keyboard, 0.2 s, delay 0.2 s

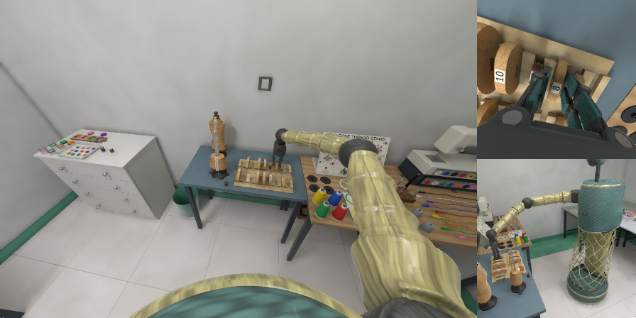R 278 766 870, 0 100 0, 99 0 -17, 29. Base. Head -10 40. Camera 825, 0 64 76, 100 0 0

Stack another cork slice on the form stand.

> f1 x29
